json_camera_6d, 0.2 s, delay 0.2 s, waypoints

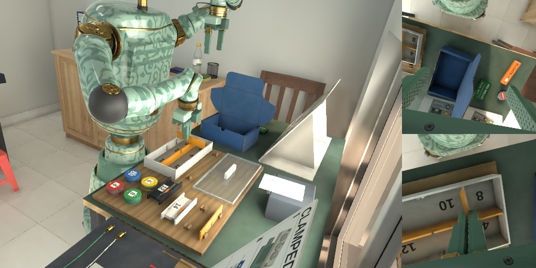R -51 6 1003, -6 80 60, 51 -49 71, 2. L 49 -334 1108, -10 89 44, 43 -36 83, 110. Camera 519, 10 -89 -44
{"right": {"position": [-0.051, 0.006, 1.003], "rotation": [-0.860, -0.345, 0.375, 0.506, -0.489, 0.711], "gripper": 0.002}, "left": {"position": [0.049, -0.334, 1.108], "rotation": [-0.897, -0.270, 0.351, 0.432, -0.358, 0.828], "gripper": 0.110}}

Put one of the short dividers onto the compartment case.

{"right": {"position": [-0.053, 0.009, 1.003], "rotation": [-0.851, -0.342, 0.398, 0.523, -0.482, 0.703], "gripper": 0.000}, "left": {"position": [0.049, -0.334, 1.107], "rotation": [-0.897, -0.271, 0.350, 0.432, -0.358, 0.828], "gripper": 0.110}}
